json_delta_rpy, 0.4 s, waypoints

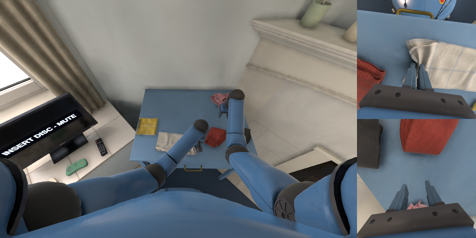R 622 -309 253, 14 0 -99, 1 100 0, 45. L 443 -95 191, 2 9 -100, 12 99 9, 10. Base. Head 0 56. Camera 100 0 988, 56 0 -83, 0 -100 0

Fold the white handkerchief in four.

{"right": {"position": {"x": 0.6, "y": -0.1, "z": -0.3}}, "left": {"position": {"x": 0.2, "y": 6.3, "z": 10.2}, "rotation": {"roll": -2.2, "pitch": 0.5, "yaw": 0.0}, "grip": 0.06}, "base": {"forward": -0.2, "left": 0.0, "turn_left": 0.0}}
